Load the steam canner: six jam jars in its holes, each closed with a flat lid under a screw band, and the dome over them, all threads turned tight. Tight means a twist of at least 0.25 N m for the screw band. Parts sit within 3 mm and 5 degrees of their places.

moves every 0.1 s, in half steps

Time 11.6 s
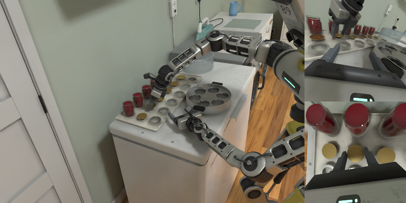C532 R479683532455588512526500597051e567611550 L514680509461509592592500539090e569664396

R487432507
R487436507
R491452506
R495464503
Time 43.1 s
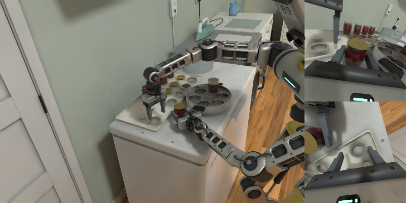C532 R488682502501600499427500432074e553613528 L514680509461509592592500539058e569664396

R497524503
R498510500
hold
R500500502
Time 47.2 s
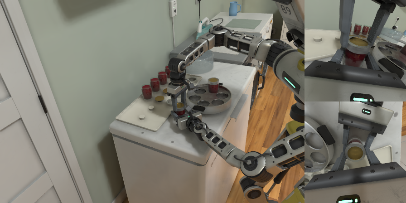C532 R516673505500600500427500431058e570606551 L514680509461509592592500539058e569664396

R500502502500618500500
R502502501500618500500
R502502500500620500500
R500502500500620500500e500492498
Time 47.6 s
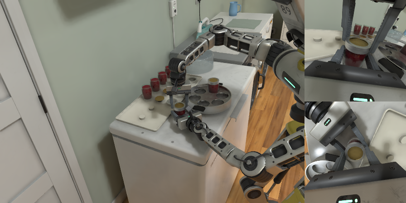C532 R516673505500600500401500514058e570605551 L514680509461509592592500539058e569664396

R500502500500618500500
R500502500500618500500
R502502500500618500500
R502502500500618500500e500492498
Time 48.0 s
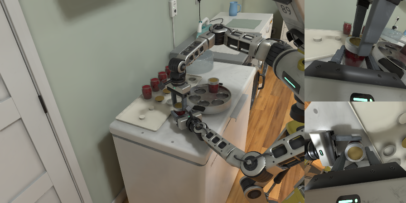C532 R516673505500600500450500586058e570604551 L514680509461509592592500539058e569664396

R502502500500618500500
R502502500500618498500
R502502500500618498500
R502502500500618500500e499490496
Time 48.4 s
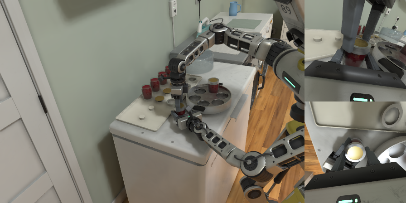C532 R516673505500600500536500593058e570603551 L514680509461509592592500539058e569664396

R502502500500618500500
R500502500500618500500
R500502500500618500500
R500502500500618500500e499490496
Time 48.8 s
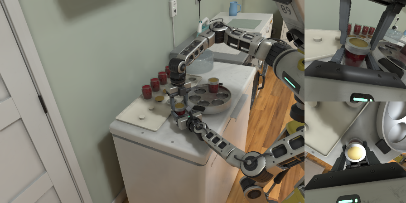C532 R516673505500600500595500530058e569601550 L514680509461509592592500539058e569664396

R500502500500614500500
R500502500500596500500
R500502500500562500512
R500500500500488500500
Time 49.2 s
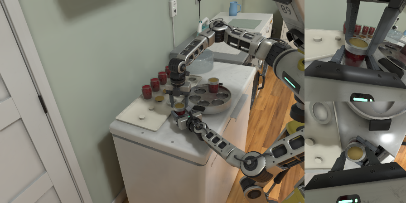C532 R516674505500600500593500463064e569600550 L514680509461509592592500539058e569664396

R500500500500418500500e500500500
R500500500500388500500
R500498498500382500500
R500500500500382500500
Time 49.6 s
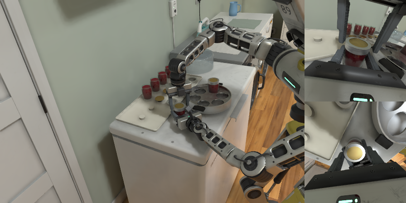C532 R516674505500600500594500535070e569601550 L514680509461509592592500539058e569664396

R500500500500382500500
R500500500500382500500e500504502
R500500500500382500500
R500500500500382500500
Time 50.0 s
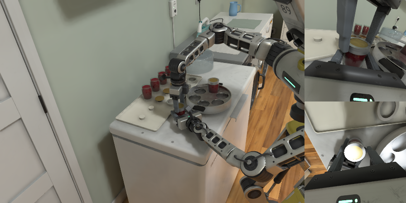C532 R516673505500600500532500595070e569603550 L514680509461509592592500539058e569664396

R500500500500382500500
R500498500500382500500e500502500
R500500500500382500500
R500500500500382500500
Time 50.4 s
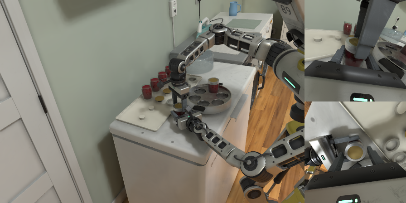C532 R516673505500600500446500584070e570604551 L514680509461509592592500539058e569664396

R500500500500386498500
R500500500500406498500e500500500
R498500500500440500483
R500498500500512500500
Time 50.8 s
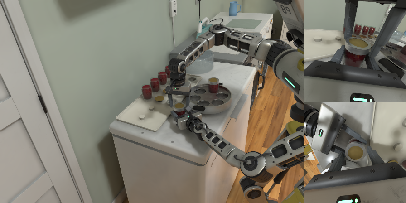C532 R516673505500600500405500531065e569605551 L514680509461509592592500539058e569664396

R500500500500582500500
R500500500500614500500
R500500500500618500500e502490500
R500500500500618500492
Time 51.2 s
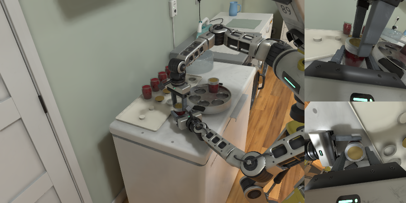C532 R516674505500600500450500587059e569604551 L514680509461509592592500539058e569664396

R500500500500620500500
R500500500500620500500
R500500500500618500500e502490500
R500500500500618500500
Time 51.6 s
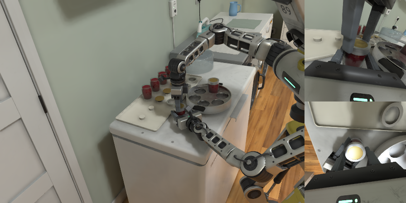C532 R516674505500600500537500593058e569603550 L514680509461509592592500539058e569664396

R500500500500618500500
R500500500500618500500
R500500500500618500500e499490496
R500500500500618500500
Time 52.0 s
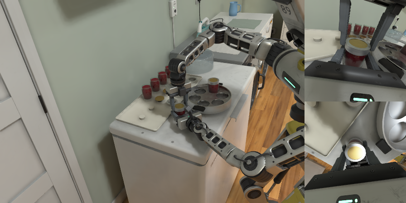C532 R516674505500600500595500531059e569601550 L514680509462509592592500538058e569664396

R500500500500618500500
R500500500500600500490
R500500502500574500490
R500500500500542500490
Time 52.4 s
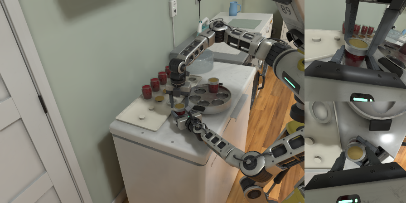C532 R516674505500600500593500462060e569600550 L514680509463509592593500537058e569663396

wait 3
R500500500500504500500
hold
hold
L498500500500496500531
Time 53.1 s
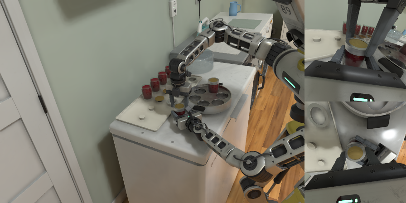C532 R516674505499600500590500457059e569600550 L514680509462509592593500538058e569664396

hold
L500500500
hold
R500488500
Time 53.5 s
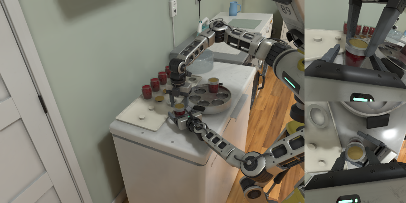C532 R516674505500600500590500455059e569600550 L514680509461509592592500539089e569664396

R500464502500496500500
R502426501500486500500e513468503
R509390504500476500500e519456503
R519374510500470500500e530458511
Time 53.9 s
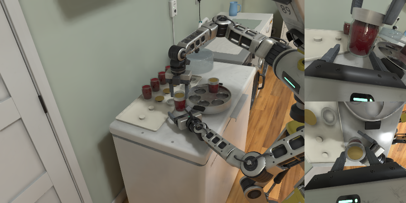C532 R517656506500600500595500467059e572594551 L514680509461509591592500540089e569664396

R535382518500468500500e538466519
R555408529500468500500
R574442541500470500500
R594476553500470500500
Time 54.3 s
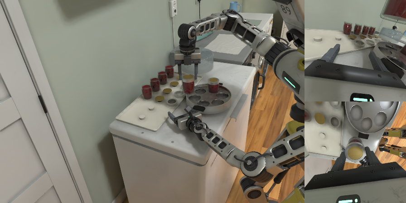C532 R531639513499600500600501490059e584590558 L514680509461509592592500539089e570664396

R608508561500468498500
R615532562500466498500
R613546562502464500500
R610554561502464500500
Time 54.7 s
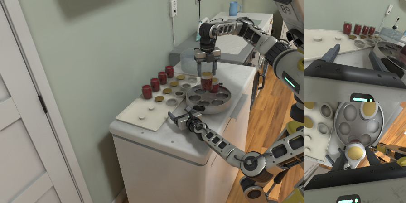C532 R555646527499600500599501517059e606605571 L514680509461509592592500539089e570664396

R608562559500464498500
R596562552500468498500e616604502
R578558540500472498500e602580489
R552548526501482498500e573540486
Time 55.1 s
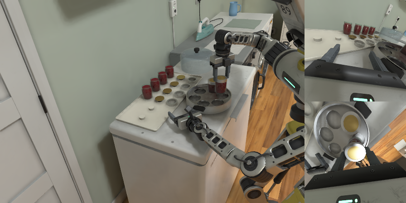C532 R574659537500600499592501538059e631626573 L514680509461509592592500539089e569664396

R524534513501492498500e539508492
R505520503e516498498
hold
hold
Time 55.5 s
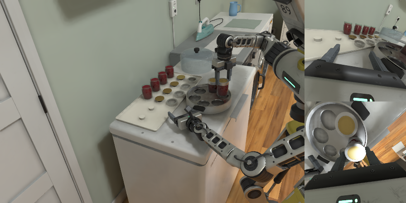C532 R575663538500600500592500540059e636627571 L514680509461509592592500540089e570664396

hold
R500506498
R500516498
R500526500
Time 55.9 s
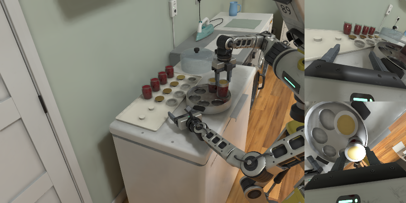C532 R575666538500600500592500540059e637627571 L514680509461509591592500540089e570664396

R500530500
R500520500
R500508500500500502511
hold
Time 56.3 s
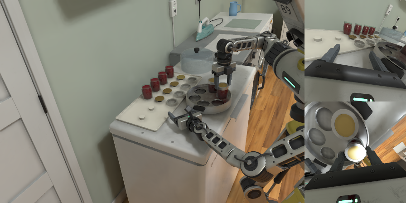C532 R575670538500600500592500540070e638627571 L514680509461509592592500540089e570664396

hold
hold
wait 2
R498482500
R492464502502496500500
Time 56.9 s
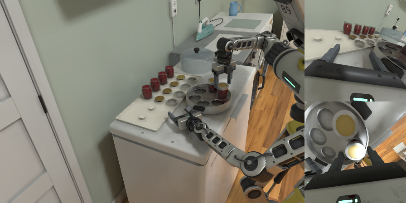C532 R575667538500600500592500540070e638627571 L514680509461509592592500540089e570664396

R470464505504490501500
R443474510507484504500
R409486515510478506500
R385498519512472507500
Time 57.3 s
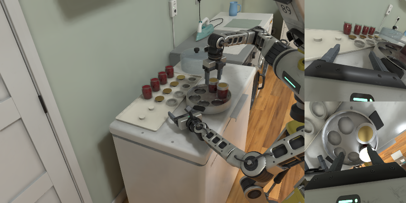C532 R560662540496600506585500553070e626620574 L514680509461509591592500540089e570664396

R373510522515468509500
R372518522515468511500
R371522520514468513500
R369526521512468515500e422466478
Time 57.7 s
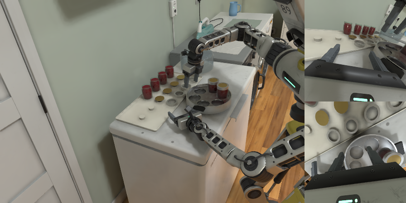C532 R531666545486598514570500572070e605611572 L514680509461509591592500540089e570664396

R370528523510468516500
R372528522510468516500
R375538519510468516500
R379540518510468516500
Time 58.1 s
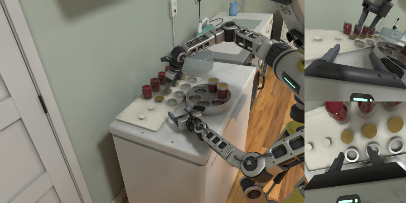C532 R504673549472595516551500586070e588607565 L514680509461509591592500540089e569664396

R401542515508472515500
R431542511505480511500
R465536507504488507500
R488526503
